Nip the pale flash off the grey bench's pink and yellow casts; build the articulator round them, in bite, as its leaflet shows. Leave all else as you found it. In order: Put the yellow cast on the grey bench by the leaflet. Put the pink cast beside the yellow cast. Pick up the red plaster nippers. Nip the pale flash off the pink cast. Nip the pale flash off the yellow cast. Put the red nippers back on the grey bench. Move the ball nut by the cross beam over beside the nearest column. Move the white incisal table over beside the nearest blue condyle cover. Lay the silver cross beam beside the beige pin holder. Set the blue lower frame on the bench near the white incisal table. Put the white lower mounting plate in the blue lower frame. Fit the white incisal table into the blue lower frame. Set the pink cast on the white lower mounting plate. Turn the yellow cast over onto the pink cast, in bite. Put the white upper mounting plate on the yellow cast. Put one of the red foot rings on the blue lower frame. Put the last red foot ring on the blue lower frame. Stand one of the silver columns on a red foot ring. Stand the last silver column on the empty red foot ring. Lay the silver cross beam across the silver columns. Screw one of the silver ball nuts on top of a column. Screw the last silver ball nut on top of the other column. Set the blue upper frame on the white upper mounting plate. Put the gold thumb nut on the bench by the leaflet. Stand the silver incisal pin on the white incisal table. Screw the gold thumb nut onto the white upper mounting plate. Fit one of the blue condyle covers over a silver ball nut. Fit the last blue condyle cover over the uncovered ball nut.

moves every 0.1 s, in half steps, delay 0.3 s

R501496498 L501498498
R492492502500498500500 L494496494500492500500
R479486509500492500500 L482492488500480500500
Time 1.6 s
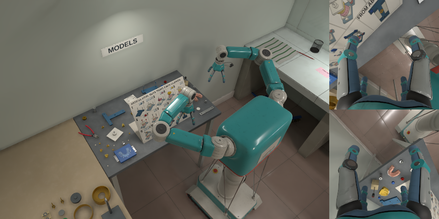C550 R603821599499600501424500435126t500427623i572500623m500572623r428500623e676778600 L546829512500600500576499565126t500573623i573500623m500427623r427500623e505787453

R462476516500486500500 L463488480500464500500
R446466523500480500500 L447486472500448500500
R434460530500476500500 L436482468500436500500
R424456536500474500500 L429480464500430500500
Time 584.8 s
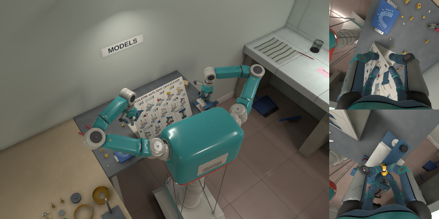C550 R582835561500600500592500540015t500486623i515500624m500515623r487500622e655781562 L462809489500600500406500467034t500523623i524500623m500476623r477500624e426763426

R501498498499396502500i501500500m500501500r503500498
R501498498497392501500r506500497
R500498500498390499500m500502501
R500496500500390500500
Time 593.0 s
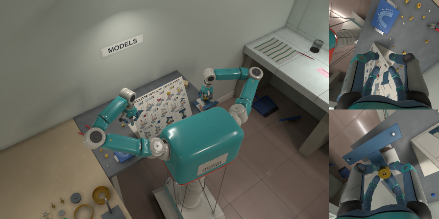C550 R582838561500600500426500567031t500478623i523500623m500522623r477500623e655788564 L462809489500600500406500467034t500523623i524500623m500476623r477500624e426763426

Rt500503498i493500497m500493497r506500497
Rt500506496i488500494m500488494r511500494
Rt500508496i486500494m500486494r513500494
Ri487500494r512500495
R500496500t500507497m500487494
hold
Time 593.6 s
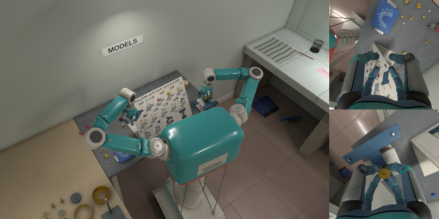C550 R582838561500600500426500567022t500483622i518500623m500519623r481500623e655788564 L462809489500600500406500467034t500523623i524500623m500476623r477500624e426763426

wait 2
Rt500513493i479500488m500478488r521500489
Rt500521487i468500478m500467477r532500479
Rt500524483i464500472m500463471r535500473
Rt500523484
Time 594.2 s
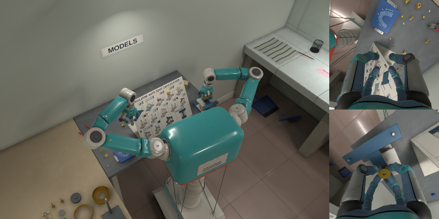C550 R582838561500600500426500567022t500483622i518500623m500518623r482500623e655788564 L462809489500600500406500467034t500523623i524500623m500476623r477500624e426763426

R501500498t500523485
R501502498500504500500t500522486
R501506498500528500500
R501508498500548500500
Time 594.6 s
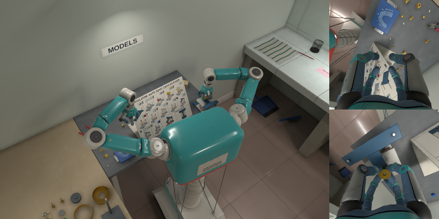C550 R582838561500600500426500567020t500485621i517500622m500519623r483500622e655788564 L462809489500600500406500467034t500523623i524500623m500476623r477500624e426763426

R500508500500538500500
R500508500
Ri465501474m500463472r534501474
hold
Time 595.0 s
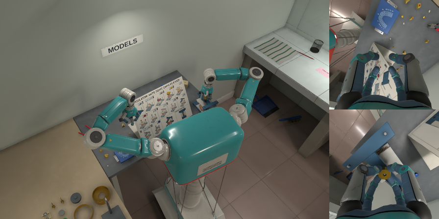C550 R582838561499600500442499581020t500485621i517500622m500518623r483500622e655788563 L462809489500600500406500467034t500523623i524500623m500476623r477500624e426763426

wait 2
Ri465501473r534501474
Ri465501474r534501474
Ri465501474r534501474
R500508500499504497500i465502474r534502474
R500508500499516497500i465502474r534502474
R500508500498530499500i465502474r534502474
R500508500500526500500i465502474r534502474
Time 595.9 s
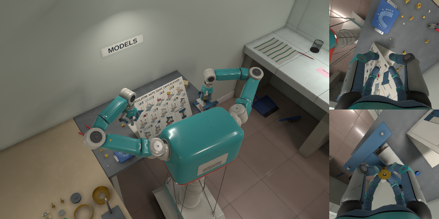C550 R582838561499600501444499583020t500485621i517500622m500518623r483500622e655788563 L462809489500600500406500467034t500523623i524500623m500476623r477500624e426763426

Rt500523485i466502474r534502474
Ri466502474r534502474
Ri466502474r534502474
Ri466502474r534502474
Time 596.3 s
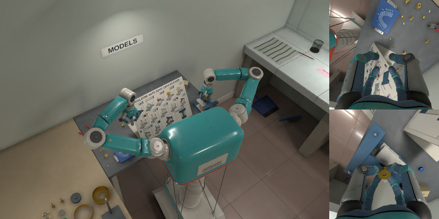C550 R582838561500600501456499590020t500484622i517500622m500518622r483500622e655788564 L462809489500600500406500467034t500523623i524500623m500476623r477500624e426763426

Ri466502475r534502474
Ri466502475r534502474
Ri466502475r534502474
Ri466502475r534502474
R501508498498504499500i466502475r534502474
R501508498498524499500i466502475r534502474
R500506500498546499500i466502475r534502474e500496500
R500506500500540500500i466502475r535502474
R500508500500520500500i466502475r535502474
Ri466502475r535502474
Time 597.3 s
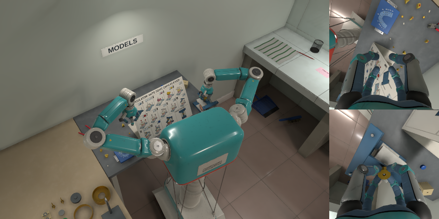C550 R582838561500600500466500594020t500484622i516500622m500518622r483500622e655788564 L462809489500600500406500467034t500523623i524500623m500476623r477500624e426763426

Ri467502475r535502474
Ri467502475r535502474
Ri467502476r535502474
Ri467502476r535502474
Ri467503476r535502474
Ri467503476r535502474
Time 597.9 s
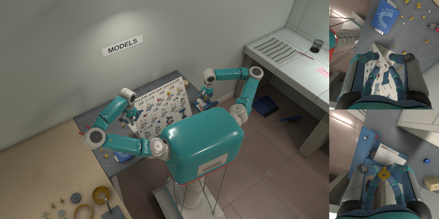C550 R582838561500600501478499598020t500484622i516500622m500518622r483500622e655787563 L462809489500600500406500467034t500523623i524500623m500476623r477500624e426763426

Ri467503476r535502474
R498506499498496499500i467503476r535503474
R498504499498488499500i467503476r535503474
R500502500500484500500i467503475r535503473
R500498500500484500500i466503475r535503473
R501498498500488500500i466503475r535503473
Ri466503475r535503473
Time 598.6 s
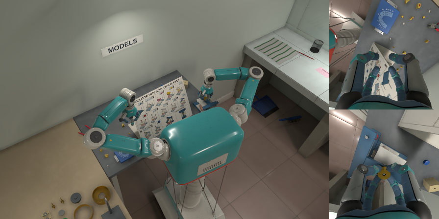C550 R582838561500600500472500596020t500484622i516500622m500518622r483500622e655787563 L462809489500600500406500467034t500523623i524500623m500476623r477500624e426763426

Ri466503475r535503474
Ri466503475r535503474
Ri466503475r535503474
Ri466503475r535503473
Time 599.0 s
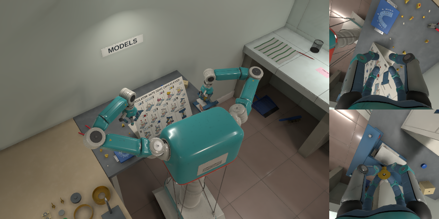C550 R582838561500600501465499594020t500484622i517500622m500518622r483500622e655787563 L462809489500600500406500467034t500523623i524500623m500476623r477500624e426763426

R500500500i466503475m499464472r535503473
Ri466503475m499464472r535503473
Ri466503475m499464472r535503473
Ri466503475m499464472r535503473
Ri466503475m499464472r535503473
Ri466503475m499464472r535503473
Rt500516491i476502486m499474484r525502485
Rt500504498i494501497m500493497r507501497
R500498500t500499500i501500500m500501500r499500500
Rt500498500i502500500m500502500r498500500
Rt500497500i503500500m500503500r497500500
Rt500497500i503500500m500503500
R501494498m500503500r498500500
R501476498m500503500
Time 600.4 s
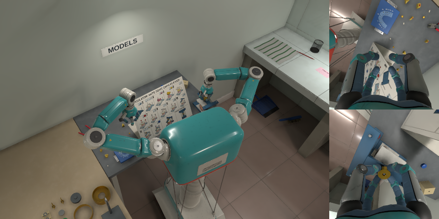C550 R582838561500600501465500594025t500482622i519500623m500520623r480500623e655787564 L462809489500600500406500467034t500523623i524500623m500476623r477500624e426763426

R496458503500498500500t500499500i502500500
R484450512499490502500t500498500i502500500r499500500
R474454522497476501500i502500500r499500500
R466470529497452501500t500498500r499500500
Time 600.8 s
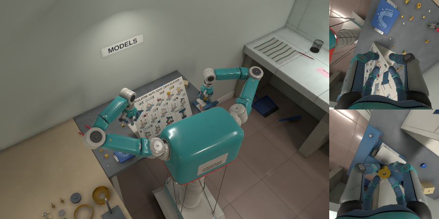C550 R582837561500600501465500594030t500479622i521500623m500523623r478500623e655786563 L462809489500600500406500467034t500523623i524500623m500476623r477500624e426763426

R465486531498430504500r499500500
R465498531498422504500t500499500
R466504529500422504500t500499500e466510513
R466506529500422504500t500499500
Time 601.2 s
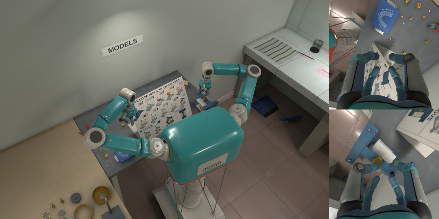C550 R577828566500600499447501585033t500477622i523500623m500523623r477500623e649784566 L462809489500600500406500467034t500523623i524500623m500476623r477500624e426763426

R468508530500422504500t500500501
R468512530500422504500
R469514529500422504500
R468516526501422507500
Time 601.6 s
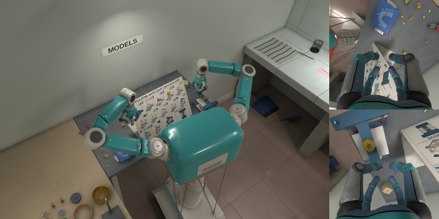C550 R569829572498600498409499542034t500476622i524500623m500524623r476500623e642787569 L462810489500600500406500467034t500523623i524500623m500476623r477500624e426764426

R468518526501422507500
R470520527502422505500
R472522526503422506500
R473526524502420508500e478516504
